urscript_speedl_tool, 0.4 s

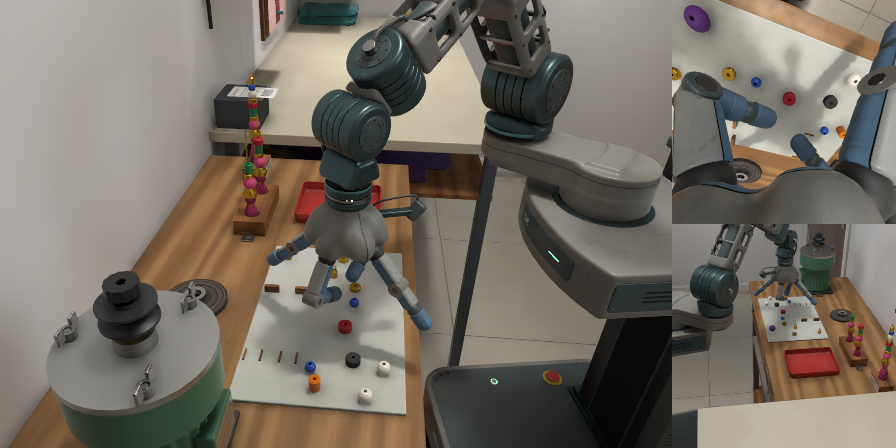R 17 490 588, -1 100 2, -53 1 -85, 29, tips 0 -24 128, 124 0 138, 0 24 128, -124 0 138. Base. Camera 555, 1 53 85, 100 -1 0

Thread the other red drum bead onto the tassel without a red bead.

speedl(in_tool([0.011, 0.005, 0.018, 0.00, 0.00, 0.00]), a=5)
rq_move(210)
set_thumb([0.000, 0.000, 0.000])
set_index([0.000, 0.000, 0.000])
set_middle([0.000, 0.000, 0.000])
set_ring([0.000, 0.000, 0.000])
set_base([0.000, 0.000, 0.000])
